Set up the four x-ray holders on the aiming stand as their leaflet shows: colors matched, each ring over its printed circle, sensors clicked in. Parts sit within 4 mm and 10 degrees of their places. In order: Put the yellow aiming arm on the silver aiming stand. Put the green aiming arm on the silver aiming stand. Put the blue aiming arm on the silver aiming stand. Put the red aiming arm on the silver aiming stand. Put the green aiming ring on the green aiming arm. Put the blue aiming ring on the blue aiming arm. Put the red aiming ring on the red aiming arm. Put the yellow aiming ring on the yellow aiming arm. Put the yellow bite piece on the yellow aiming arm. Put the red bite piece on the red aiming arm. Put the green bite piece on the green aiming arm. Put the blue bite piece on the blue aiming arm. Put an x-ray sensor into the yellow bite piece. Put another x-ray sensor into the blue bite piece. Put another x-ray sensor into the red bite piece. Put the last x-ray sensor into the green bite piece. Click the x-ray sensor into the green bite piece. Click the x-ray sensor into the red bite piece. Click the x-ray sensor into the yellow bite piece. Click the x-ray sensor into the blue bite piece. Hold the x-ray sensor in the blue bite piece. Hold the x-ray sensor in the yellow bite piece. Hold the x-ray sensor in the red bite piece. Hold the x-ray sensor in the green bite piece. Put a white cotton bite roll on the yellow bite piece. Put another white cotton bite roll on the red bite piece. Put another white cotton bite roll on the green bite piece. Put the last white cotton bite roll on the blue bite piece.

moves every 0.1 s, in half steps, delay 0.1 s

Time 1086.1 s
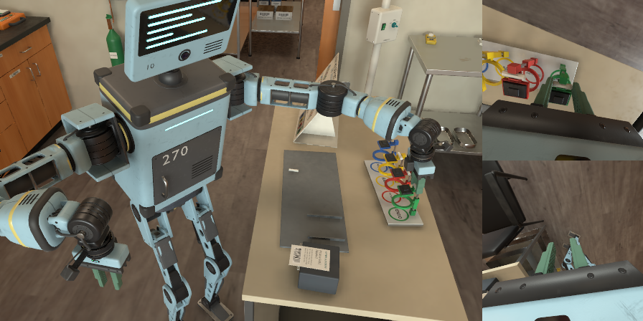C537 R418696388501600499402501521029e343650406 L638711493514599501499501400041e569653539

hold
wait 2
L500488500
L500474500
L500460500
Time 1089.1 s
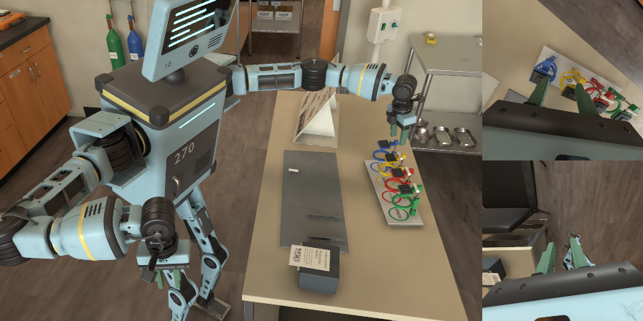C537 R454696389501600499400501494029e376650386 L637701549513599504526501403050e558647574

L450500506499482501500
L431508505498476504500
L413518507497470506500
L398526508497464506500
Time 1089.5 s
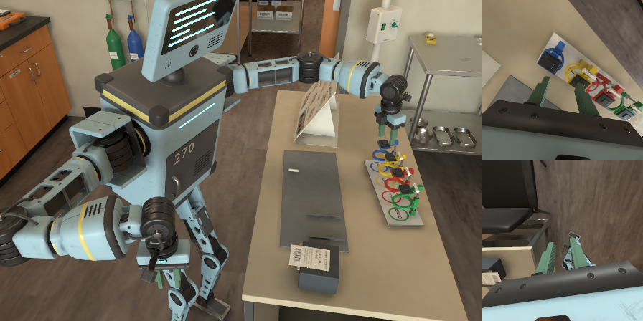C537 R454696389501600499400501494029e376650386 L628701549512599505537500407050e556647588

L391532510497462506500e471506580
L385534509497460506500e470506573
L387536508496460507500e470510564
L387540508496460507500e470514559
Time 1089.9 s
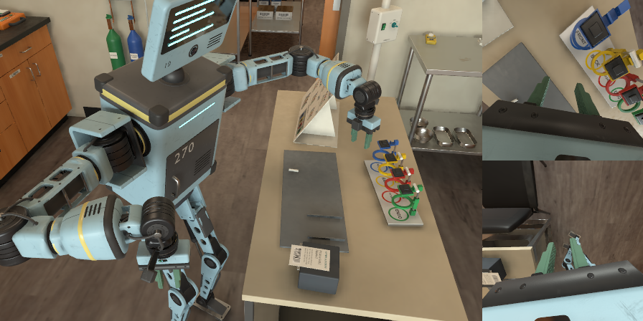C537 R454696389501600499400501494029e376650386 L602708551508600506564500423050e550648605

L387538508497460506500
L387542508497460506500
L391542507494460505500
L391544507494460505500
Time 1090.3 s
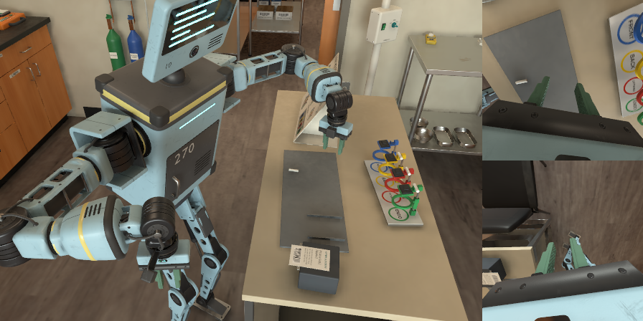C537 R454696389501600499400501494029e376650386 L578716552504600504584499446050e543651617

L394546507496462504500
L397548507496464504500
L409546506496468504500
L429540504497474503500
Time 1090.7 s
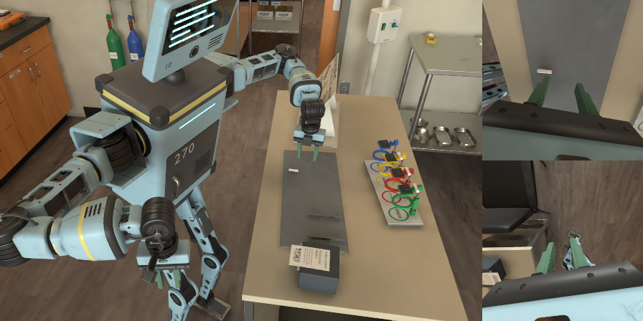C537 R454696389501600499400501494029e376650386 L556727554501600501596499471050e537655625

L453532503499482501500
L474526502499490501500
L489516500
L494506500
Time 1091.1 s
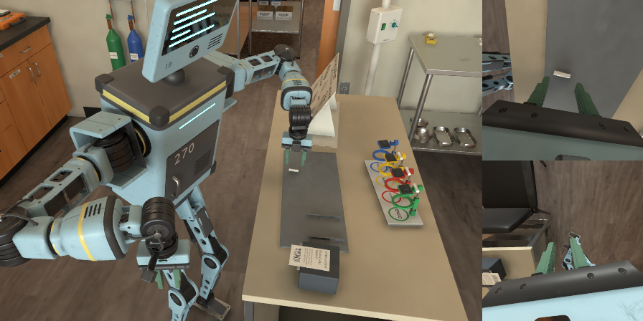C537 R454696389501600499400501494029e376650386 L547733554500600500598500482050e535656627

L497502500
hold
hold
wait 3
L501500504
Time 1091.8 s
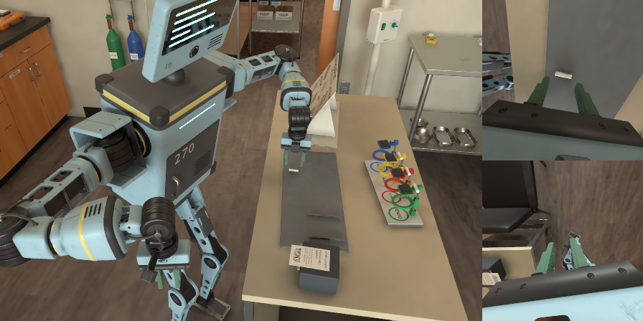C537 R454696389501600499400501494029e376650386 L547734554500600500598500482050e535657627

L504500507500498500500
L503504509
L501508504
L500516503
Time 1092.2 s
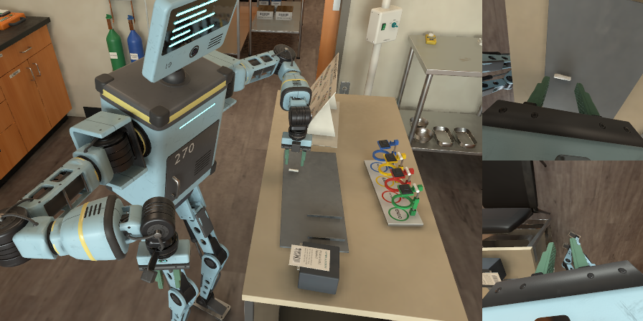C537 R454696389501600499400501494029e376650386 L547734556500600500599500483050e534657628

L500526500
L500532500
L500530500
L500522500
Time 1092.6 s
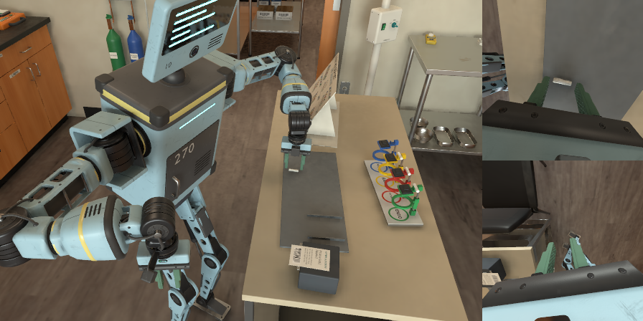C537 R454696389501600499400501494029e376650386 L547740556500600500599500483050e535658627

L500514500e506496495
hold
hold
hold
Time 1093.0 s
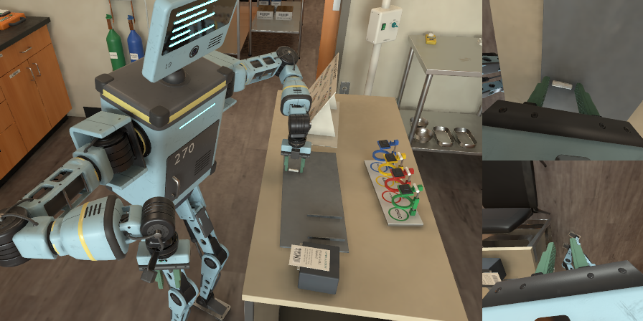C537 R454696389501600499400501494029e376650386 L547742556500600500598500483050e536658626

L500500500500500500460
L500500500500500500460
L500500500500500500460
L500500500500500500490
L500500500500500500490
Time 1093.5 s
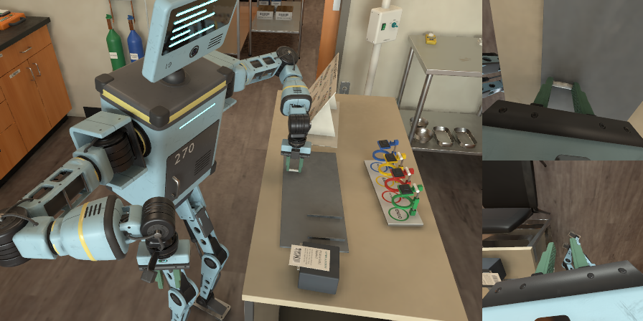C537 R454696389501600499400501494029e376650386 L547743556500600500598500483037e536658626

L500500500500500500490
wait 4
L500488500
L501472501
L508456500500496500500
L520446501499488501500
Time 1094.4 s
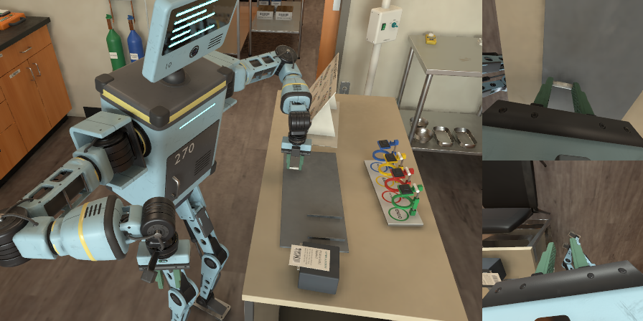C537 R454696389501600499400501494029e376650386 L548738556500600500599500483037e535657627

L547440500499474501500
L575440501499460501500
L595444501497448500500
L602446503496444498500
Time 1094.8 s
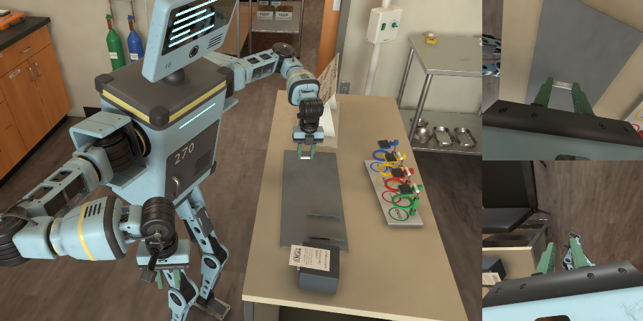C537 R453696389501600499400501494029e376650386 L560725556500600498600501506037e534655628

L606448502496442498500
L606454502497442497500
L609458502496440496500
L612460502496440496500e529484464
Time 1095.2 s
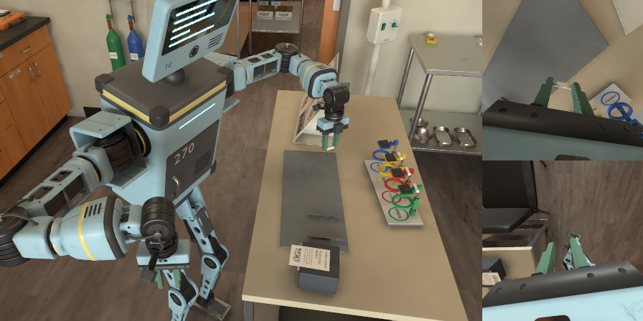C537 R454696389501600499400501494029e376650386 L582714557502600495587501549037e538653624

L613462503497440494500
L613464503497440494500
L614468505499438496500
L613472506500438494500
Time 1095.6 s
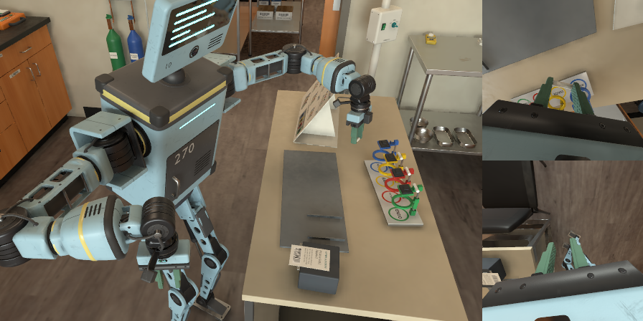C537 R454696389501600499400501494029e376650386 L607706558507600494556501583037e545650615

L609480505500442492500
L603486504500444492500
L586498504500452494500e529494417
L572508504502462496500
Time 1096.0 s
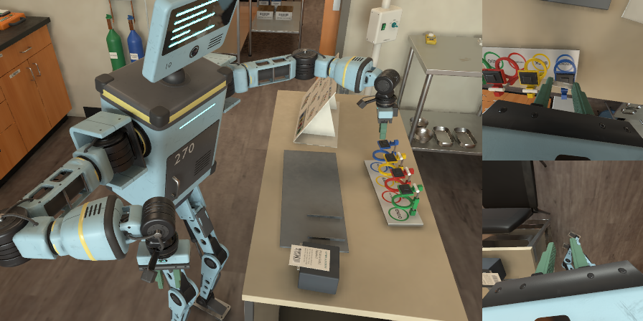C537 R454696389501600499400501494029e376650386 L629702559512599497516501599037e553649599

L549514503502476496500
L523520501502488496500
L508514503
L503508503
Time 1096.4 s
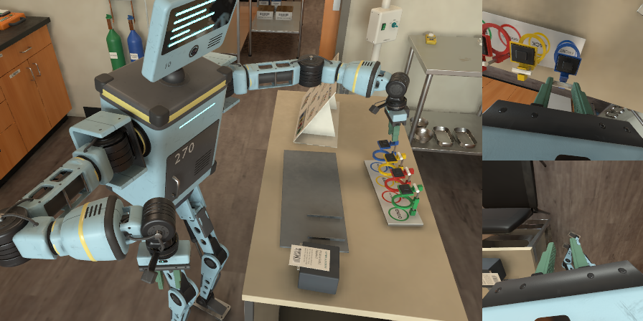C537 R454696388501600499400501494029e376650386 L637705559515599500500500600037e557649586

hold
hold
hold
hold
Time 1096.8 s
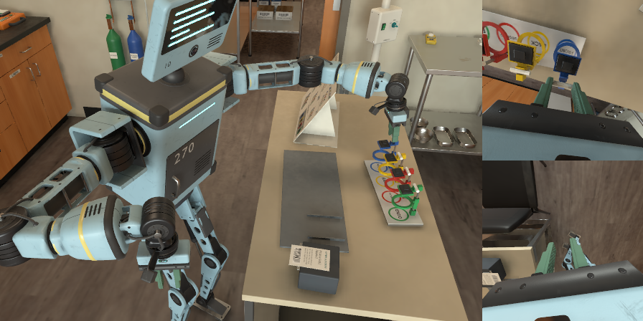C537 R454696389501600499400501494029e376650386 L638706559515599500500500600037e557650586

hold
L501506501
L504512502499500501500
L504514502
L503512500
L503514500
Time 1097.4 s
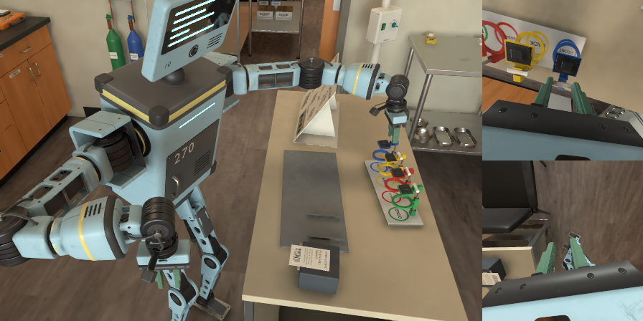C537 R454696389501600499400501494029e376650386 L638708560514599499500501600037e557651584

L504516499
L501514499
L501510499
hold
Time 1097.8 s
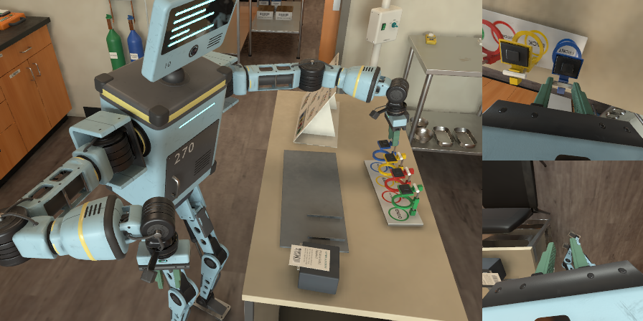C537 R454696389501600499400501494029e376650386 L639711560514599499500501600037e557652583

hold
hold
hold
L500500500500500500513
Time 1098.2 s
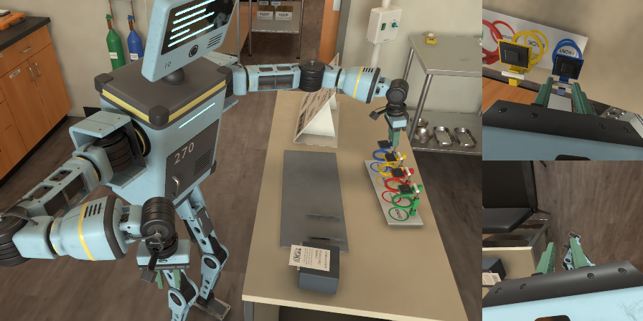C537 R454696389501600499400501494029e376650386 L639711560514599499500501600037e557653583

hold
hold
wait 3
L500498500
L500486500
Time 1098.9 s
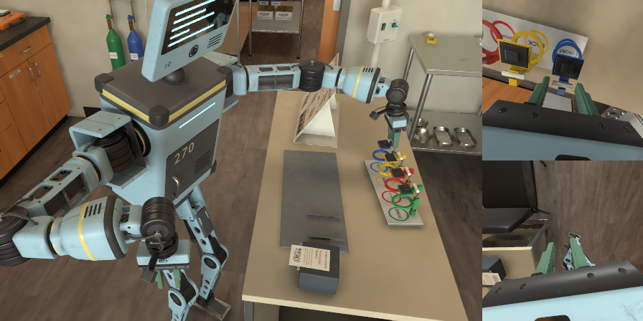C537 R454696389501600499400501494029e376650386 L639711560514599499500501600050e557653583

L497470500
L486448500501500501500
L469436496501500504500
L444438490500498506500
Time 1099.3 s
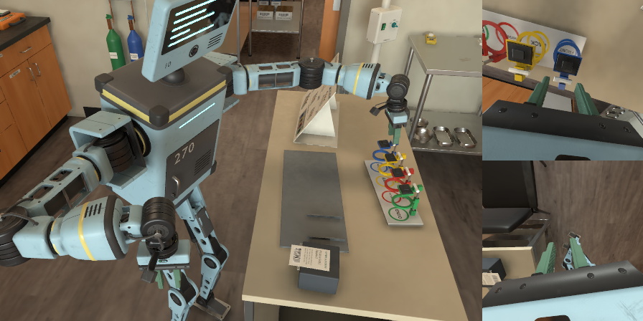C537 R454696388501600499400501494029e376650386 L637705559514599500500500600050e557650585

L421448486500498508500e480470566
L404454483500500511500e477474566
L393460480500500514500
L397472481502500514500
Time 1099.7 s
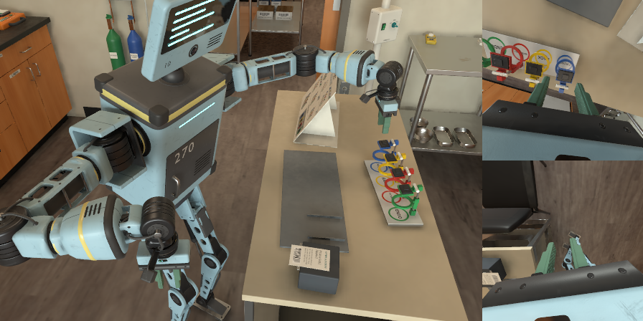C537 R454696389501600499400501494029e376650386 L622692556509600500500500600050e553643598

L413476483501500513500
L437486488
L459492492500500506500
L479498495500500506500
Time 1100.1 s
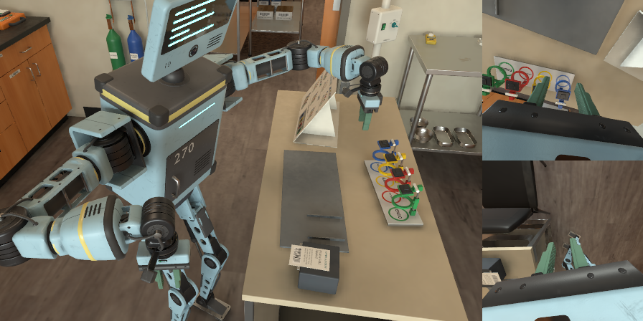C537 R454696389501600499400501494029e376650386 L605687553503600500500500600050e549643607

L492500497
hold
hold
hold
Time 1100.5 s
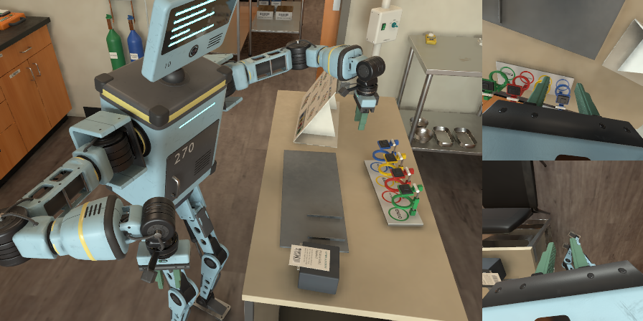C537 R454696388501600499400501494029e376650386 L601686552500600500500500600050e549643608

hold
hold
hold
hold
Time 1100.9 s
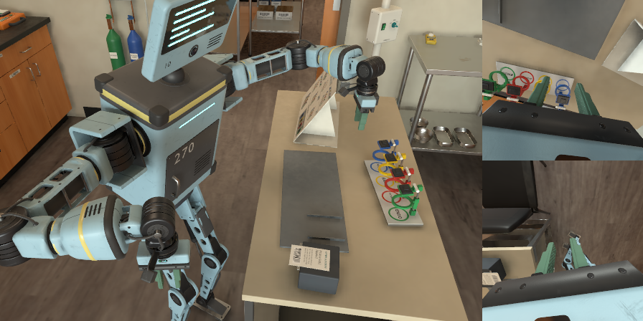C537 R454696389501600499400501494029e376650386 L601687552500600500500500600050e549643607

hold
hold
hold
hold
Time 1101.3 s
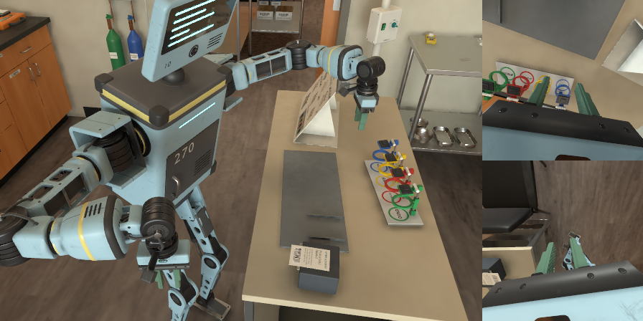C537 R454696389501600499400501494029e376650386 L601687552500600500500500600050e549643607

done
